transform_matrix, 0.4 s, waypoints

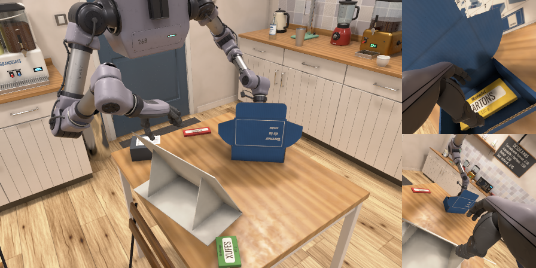R 331 -159 362, -2 26 -97, -6 96 26, 70, tips 15 5 124, 24 89 125, 5 89 125, -15 89 122, -37 88 109. L 248 370 112, 0 1 -100, -70 71 0, 84, tips 15 3 124, 25 -96 125, 5 -96 126, -15 -96 122, -38 -95 107. Base. Camera 1044 -534 810, -69 51 -51, 61 79 -4
right matrix: -0.998 -0.063 -0.016 0.331 -0.065 0.964 0.259 -0.159 -0.001 0.259 -0.966 0.362; gripper: 0.070; thumb: 0.015 0.005 0.124; index: 0.024 0.089 0.125; middle: 0.005 0.089 0.125; ring: -0.015 0.089 0.122; little: -0.037 0.088 0.109
left matrix: -0.713 -0.701 0.005 0.248 -0.701 0.713 0.005 0.370 -0.007 0.001 -1.000 0.112; gripper: 0.084; thumb: 0.015 0.003 0.124; index: 0.025 -0.096 0.125; middle: 0.005 -0.096 0.126; ring: -0.015 -0.096 0.122; little: -0.038 -0.095 0.107
base: 0.000 0.000 0.000

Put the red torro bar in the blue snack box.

right matrix: -0.998 -0.064 -0.016 0.331 -0.066 0.964 0.257 -0.159 -0.001 0.258 -0.966 0.362; gripper: 0.069; little: -0.036 0.088 0.109
left matrix: -0.713 -0.701 0.004 0.209 -0.701 0.713 0.001 0.369 -0.003 -0.002 -1.000 0.148; ring: -0.016 -0.096 0.122
